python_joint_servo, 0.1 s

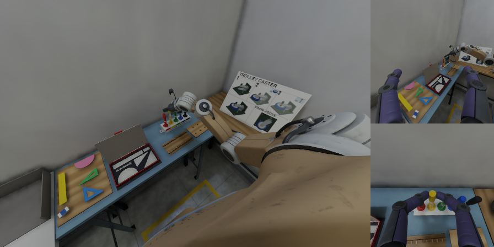R joints 26 16 -5 93 -26 -65 126, 595 -316 1035, 77 -3 -64, -4 -100 0, 11, tips 0 -13 146, 0 14 146. L joints -24 43 52 130 -59 30 157, 329 311 1227, 62 -78 -7, -78 -62 8, 126, tips 0 75 146, 0 -74 147. Torso joints 628. Base. Head -37 46. Camera 79 -47 1499, 56 -42 -72, -60 -80 0
right.servo_j([0.446, 0.275, -0.083, 1.630, -0.448, -1.133, 2.197])
right.gripper.move(0.011)
right.move_thumb(0.000, -0.013, 0.146)
right.move_index(0.000, 0.014, 0.146)
left.servo_j([-0.419, 0.743, 0.915, 2.274, -1.038, 0.530, 2.747])
left.gripper.move(0.126)
left.move_thumb(0.000, 0.075, 0.146)
left.move_index(0.000, -0.074, 0.147)
torso.move(0.628)
base.move(0.000, 0.000, 0.000)
head.move(-0.641, 0.802)

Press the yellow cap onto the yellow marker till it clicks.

right.servo_j([0.424, 0.294, -0.118, 1.595, -0.398, -1.071, 2.179])
right.gripper.move(0.000)
right.move_thumb(0.000, -0.004, 0.141)
right.move_index(0.000, -0.001, 0.140)
head.move(-0.640, 0.799)
